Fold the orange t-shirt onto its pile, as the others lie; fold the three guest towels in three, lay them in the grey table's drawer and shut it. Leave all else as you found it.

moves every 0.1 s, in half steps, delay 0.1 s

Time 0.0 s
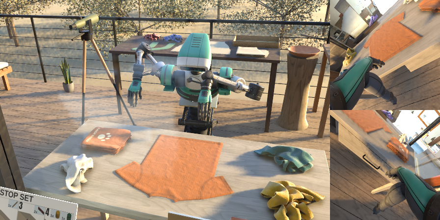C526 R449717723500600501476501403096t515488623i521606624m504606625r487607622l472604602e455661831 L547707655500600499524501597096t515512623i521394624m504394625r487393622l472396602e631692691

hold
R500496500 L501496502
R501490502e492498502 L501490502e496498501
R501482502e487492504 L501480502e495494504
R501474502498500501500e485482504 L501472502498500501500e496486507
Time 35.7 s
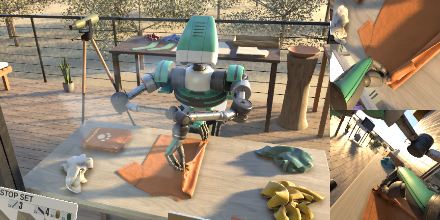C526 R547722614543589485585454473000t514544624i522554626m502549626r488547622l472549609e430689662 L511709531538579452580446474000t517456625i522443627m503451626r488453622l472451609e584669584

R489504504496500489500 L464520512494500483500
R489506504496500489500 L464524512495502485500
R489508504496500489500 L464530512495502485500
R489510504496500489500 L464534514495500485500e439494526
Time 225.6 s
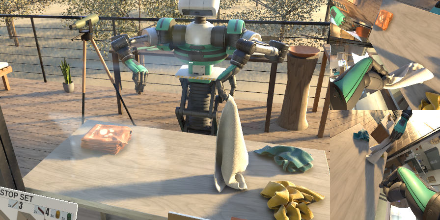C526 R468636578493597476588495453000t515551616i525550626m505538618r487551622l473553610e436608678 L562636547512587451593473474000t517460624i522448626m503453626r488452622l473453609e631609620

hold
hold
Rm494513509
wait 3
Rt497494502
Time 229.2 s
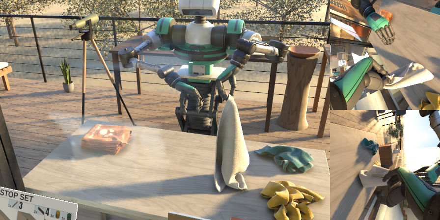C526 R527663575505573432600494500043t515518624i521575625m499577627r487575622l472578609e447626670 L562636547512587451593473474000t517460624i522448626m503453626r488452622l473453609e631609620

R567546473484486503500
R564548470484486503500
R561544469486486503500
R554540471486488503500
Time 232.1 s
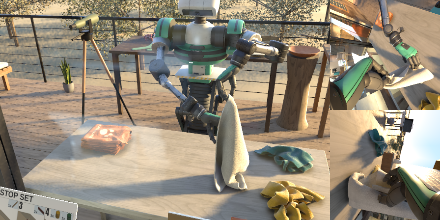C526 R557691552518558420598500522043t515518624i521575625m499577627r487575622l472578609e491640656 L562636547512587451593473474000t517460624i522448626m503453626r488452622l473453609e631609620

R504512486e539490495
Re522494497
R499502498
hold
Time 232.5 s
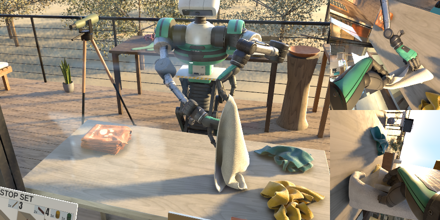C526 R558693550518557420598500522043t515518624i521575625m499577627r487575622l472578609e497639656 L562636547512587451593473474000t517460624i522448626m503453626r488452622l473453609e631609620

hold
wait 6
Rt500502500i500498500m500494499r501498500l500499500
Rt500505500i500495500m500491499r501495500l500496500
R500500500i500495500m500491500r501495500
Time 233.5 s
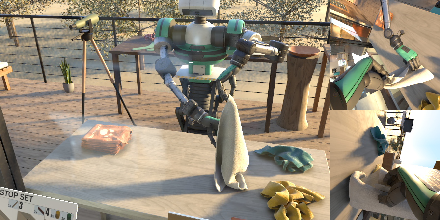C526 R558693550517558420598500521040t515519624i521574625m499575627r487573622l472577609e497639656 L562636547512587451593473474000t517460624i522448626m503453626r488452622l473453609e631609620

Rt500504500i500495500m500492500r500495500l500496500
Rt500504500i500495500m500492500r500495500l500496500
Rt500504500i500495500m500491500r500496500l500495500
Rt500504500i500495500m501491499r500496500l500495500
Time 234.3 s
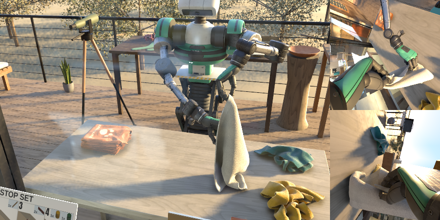C526 R558693550518558420598500521012t515530624i521561626m501554627r487559622l472565609e497639656 L562636547512587451593473474000t517460624i522448626m503453626r488452622l473453609e631609620

Rt500505500i500494500m501494499r500494500l500494500
Rt500505500i500494500r500494500l500494500
Rt500506500i500494500r500495500l501494500
Rt500506500i500493499r500494500l501494500
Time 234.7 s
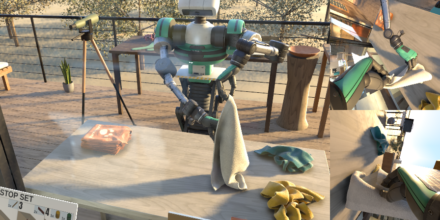C526 R558693550518558420598500521002t515534625i521554626m502548626r487552622l472558610e497639656 L562636547512587451593473474000t517460624i522448626m503453626r488452622l473453609e631609620

Rt500508499i500493498m502498499l500494500
Rt500510497i500493498m502496498l500494500
Rt502525490i498486494m502491495
Rt504538481i497479490m502487492
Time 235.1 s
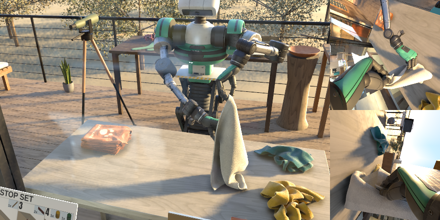C526 R558693550517558420598500521000t515535626i522551626m504550627r487547622l472550610e497639656 L562636547512587451593473474000t517460624i522448626m503453626r488452622l473453609e631609620

Rt506543476i497476488m502485491
Rm503486492
hold
R500502500e497496499
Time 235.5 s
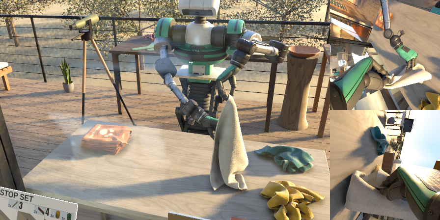C526 R558693550518557420598500522000t516538625i522550626m503549627r487547622l472549610e497639656 L562636547512587451593473474000t517460624i522448626m503453626r488452622l473453609e631609620

Rt505540477e497494499
hold
hold
R501502502
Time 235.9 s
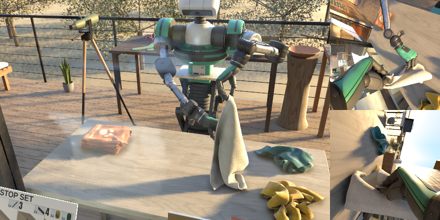C526 R558694550517557420598500521000t516538624i522551626m503549627r487547622l472549610e497638655 L562636547512587451593473474000t517460624i522448626m503453626r488452622l473453609e631609620

hold
hold
hold
R500502500
hold
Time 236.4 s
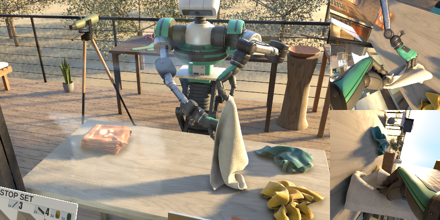C526 R558694550517557420598500522000t516538624i522551626m503549627r487547622l472549610e498638655 L562636547512587451593473474000t517460624i522448626m503453626r488452622l473453609e631609620

hold
hold
R498502501
hold
hold
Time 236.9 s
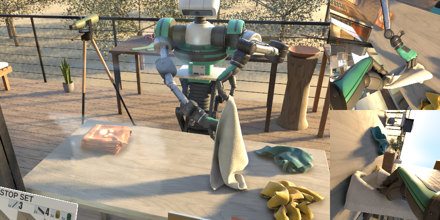C526 R558694550518557420598500522000t516538624i522551626m503549627r487547622l472549610e498638655 L562636547512587451593473474000t517460624i522448626m503453626r488452622l473453609e631609620

hold
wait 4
R499498504
R499496509500502500500
R497496511 L498498501499500503500
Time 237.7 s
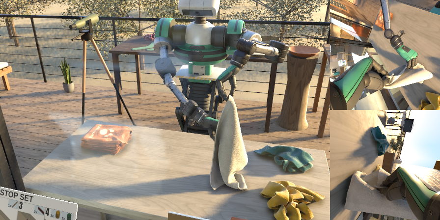C526 R558694551517558420598500521000t516538624i522551626m503549627r487547622l472549610e495639656 L562636547512587451593473474000t517460624i522448626m503453626r488452622l473453609e631609620

R496496514502502499500 L498498501499498503500
R495494516502502499500 L499498503499498503500
R494492521502504499500 L499496503499498504500
R493490523502504499500 L496496501499496504500
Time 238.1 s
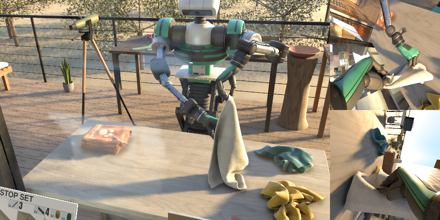C526 R557693554516558420598500519000t516538624i522551626m503549627r487547622l472549610e489640656 L562636547510587451594475475000t517460624i522448626m503453626r488452622l473453609e632610621

R492488526502504499500 L496498501499496504500e508492504
R489486529504504501500 L494498502500496506500e508494504
R487484530504504501500 L494494502498496507500
R482482529504504499500 L494494502498494507500
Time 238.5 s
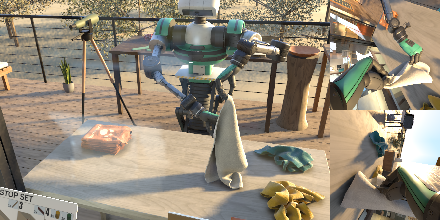C526 R554691559513560421599500516000t516538624i522551626m503549627r487547622l472549610e479636656 L561635548508587451595479478000t517460624i522448626m503453626r488452622l473453609e633609621

R480480530504504499500e456446496 L494494502499494509500
R476476529504506501500e460430492 L492494503499494509500
R471472527504506501500e465426495 L491492503499494509500
R467472522506506500500 L490494501499494509500
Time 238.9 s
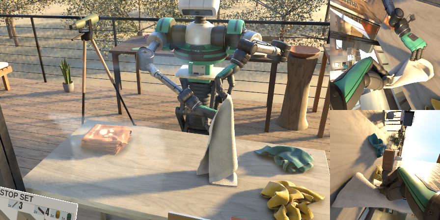C526 R549686566510562422599499512000t516538624i522551626m503549627r487547622l472549610e468621655 L559634548505587451597485483000t517460624i522448626m503453626r488452622l473453609e635610622

R463468517506506500500 L490490501497494509500
R458470514507508502500 L488492502499494509500
R456464513506508500500 L486488503499494509500
R451458512506506500500 L485486501499494509500
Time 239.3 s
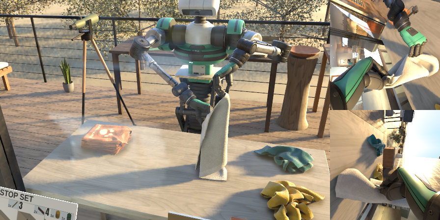C526 R540679569505566425600499506000t516538624i522551626m503549627r487547622l472549610e462607656 L556632548501586450599492488000t517460624i522448626m503453626r488452622l473453609e635610623

R447456511506506500500 L485484499497492509500
R442454511504508501500 L483482499497492511500
R442452511504508501500 L481480500499494511500
R442450509507506502500e458472533 L481480500499494509500e495500497
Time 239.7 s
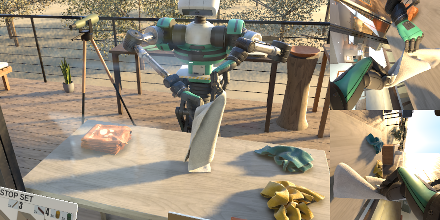C526 R529671572502568427600499502000t516539624i522551626m503549627r487547622l472549610e455601660 L553629548498586449600498492000t517460624i522447626m503453626r488452622l473453609e635610623

R441448507507506502500e461476534 L480478498497494509500
R443448506504508501500e461480536 L482478498497494509500
R443448506504508501500e465482535 L483480499499492509500
R447450505506508500500l501496498e472484530 L485480499499492509500
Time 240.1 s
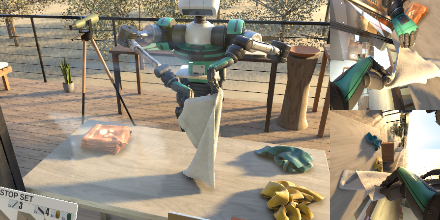C526 R516659573497571430600501497000t516539624i522551626m503549627r487547622l472551610e445595669 L548624548494585448600506498000t517459624i522447626m502453626r488452622l473453609e634610622

R451450504506508500500e476482529 L484480497497492509500
R454452503506506500500e481482525 L486482496497494509500
R458448499504506499500e484484522 L485480499499494509500
R457452498504508499500 L487484498498494507500
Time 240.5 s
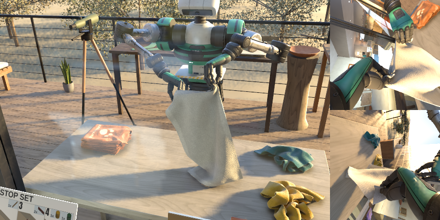C526 R506648574494574433600501492000t516539624i522551626m503549627r487547622l472550609e441591675 L544621547490584447599513502000t517459624i522447627m503453625r488453622l473453609e633610621

R458452495504508501500 L486482496498492507500
R458448493504508501500 L486482496498492507500
R456450494504508499500 L486482496498494507500
R457448491504508499500 L488482496496494508500
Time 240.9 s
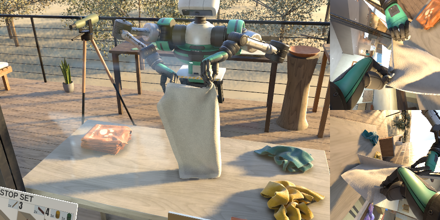C526 R498638573490577436599503488000t516539624i522551626m503549627r487547622l473551610e440588678 L539617547487583446598519506000t517459624i522446627m503453626r488453622l473453609e631610620

R456448489504508499500l500496499e499484509 L490484495496492508500
R456448487504508499500e501482508 L492484494498492507500
R456448487504508499500 L492484494498492507500
R459450486501510497500 L492486494498492507500
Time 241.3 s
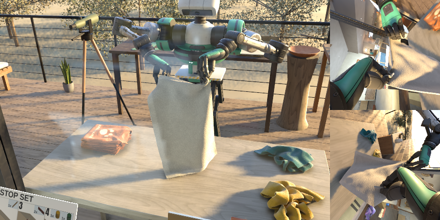C526 R491628571488579440599504485000t516539624i522551626m503549627r487548622l474554611e440586678 L536613547484582444596525509000t518458624i522446627m503452626r488452622l473453609e630609620

R461450484501510497500 L494488494497492505500
R461452484501508497500 L497488492499492504500
R463456485501508497500 L499490492499492504500
R468460486501510497500 L499492492499492503500
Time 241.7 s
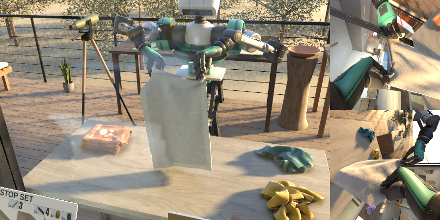C526 R484618568485581443598505482000t516539624i522551626m503549627r487549623l475555611e443583677 L532610547481580443594531513000t518456624i522444627m502452626r488452622l473453609e628609619

R470462485 L501494491498492501500
R470464487499508496500e508486499 L503496491498494501500
R473468488499510496500e508486499 L506498492498494501500
R475472489 L508500491500494500500
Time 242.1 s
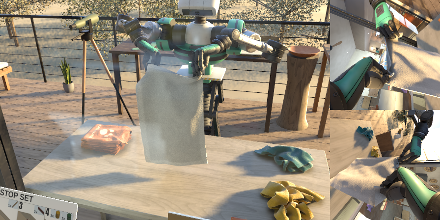C526 R480612566484582445598506480000t516539624i522551626m503549627r487549623l476555611e446580675 L529607547479579442593535514000t518455623i523443627m502452626r488452622l473453609e627609619

R476476491499508496500 L508502493500494500500
R478480491 L510504492499494498500
R478482492497508497500 L510506492
L512506492
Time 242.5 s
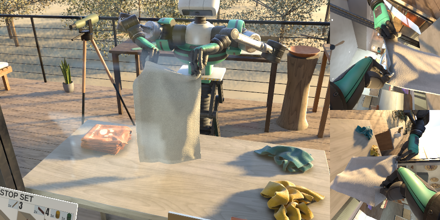C526 R479608564483582446598507479000t516539624i522551626m503549627r487550623l477556611e448580673 L528606547478578442592537515000t518454623i523442628m502452626r488452622l473453609e627609618

Rt505539478
hold
hold
hold
